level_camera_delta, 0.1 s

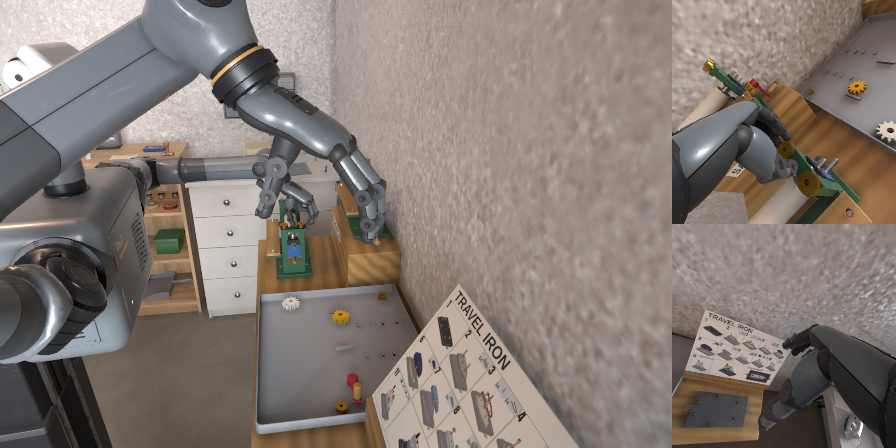R -19 185 405, 0 100 0, 98 0 -21, 96, tips 17 -13 122, 29 106 123, 6 107 125, -18 107 121. L -108 579 1191, -1 100 -1, -100 -1 9, 30, tips 17 -23 123, 26 -70 125, 6 -70 125, -13 -40 66. Base. Camera 775, 0 44 90, 100 -1 0

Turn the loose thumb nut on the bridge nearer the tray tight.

R501500501t500500500r500500500 L502500500501449499499t501500500i500500500m500500500r500500500 B500500500
